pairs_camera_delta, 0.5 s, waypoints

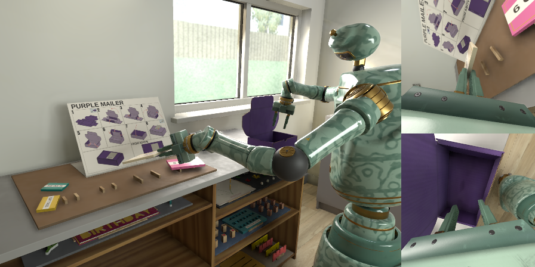R 423 -44 1465, -16 94 30, 90 26 -35, 47. L -144 70 1014, -84 24 48, 30 95 6, 7. Base. Camera 440, 1 -97 -23

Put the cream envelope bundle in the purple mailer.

R: position x=+0 y=+0 z=+0 | L: position x=+20 y=-59 z=-24 rotation rx=-0.8 ry=+0.8 rz=-1.3 grip=-7 | base forward=+0 left=+0 turn_left=+0.0
